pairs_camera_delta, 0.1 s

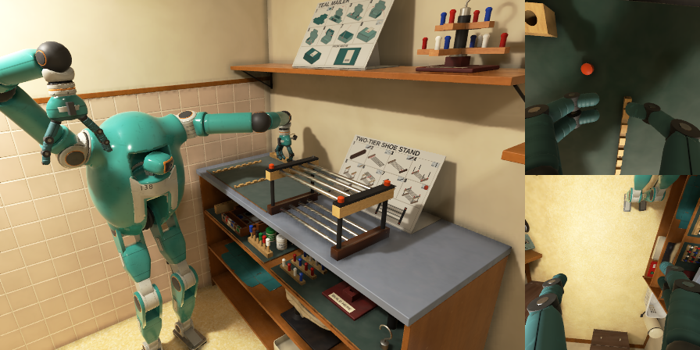R -484 -60 868, 4 94 35, 72 -27 64, 126, tips 0 -75 146, 12 74 147, -12 74 147. L 123 -78 1793, 5 94 35, 54 27 -80, 32, tips 0 25 130, 12 -24 131, -12 -24 130. Base. Camera 1485, -4 -93 -36

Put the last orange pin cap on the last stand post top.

R: position x=+0 y=+0 z=+0 rotation rx=+0.0 ry=+0.0 rz=+0.1 | L: position x=+8 y=+0 z=+43 rotation rx=+0.3 ry=+0.0 rz=-0.2 thumb thumb_x=+0 thumb_y=+0 thumb_z=+0 index index_x=+0 index_y=+0 index_z=+0 middle middle_x=+0 middle_y=+0 middle_z=+0 | base forward=+0 left=+0 turn_left=+0.0
